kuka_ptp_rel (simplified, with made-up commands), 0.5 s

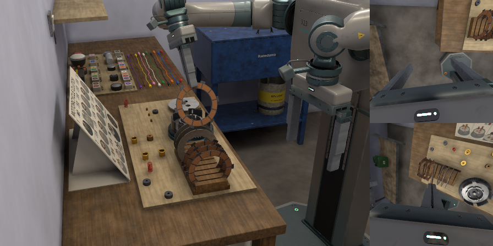R joints 86 34 -67 109 -77 88 78, 543 -51 1097, -6 41 -91, -4 -91 -40, 3. L joints -26 121 28 124 112 -73 45, 455 392 1080, 0 0 -100, 0 -100 0, 128. Torso joints 713. Base. Camera 1021 976 1552, -36 -81 -46, -91 41 -2

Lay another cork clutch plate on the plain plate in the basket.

R: PTP_REL {A1 -16.02, A2 18.71, A3 9.95, A4 0.60, A5 14.01, A6 -6.43, A7 -27.84}
R: GRIP(0.1)
L: PTP_REL {A1 -0.26, A2 -0.13, A3 -0.14, A4 0.04, A5 -0.32, A6 0.25, A7 0.01}
SET_torso({t1 2.6})
